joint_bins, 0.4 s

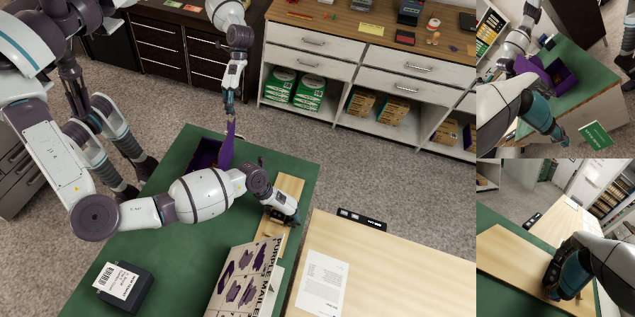R joints 69 32 -76 82 33 -62 60, 816 -109 868, 0 0 -100, 100 -3 0, 66, tips 22 15 154, 30 101 155, 6 100 154. L joints 69 77 -75 123 98 -49 -53, 491 265 995, 16 2 -99, -6 100 1, 101, tips 21 -1 156, 29 -121 156, 6 -124 156. Torso joints 553. Base. Camera 821 -627 1879, -19 56 -81, 94 35 3

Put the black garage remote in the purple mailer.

128 128 128 128 128 128 128 106 128 132 127 128 128 127 128 129 127 128 128 128 128 128 128 128 227 128 136 125 129 124 126 128 128 128 128 128 128 128
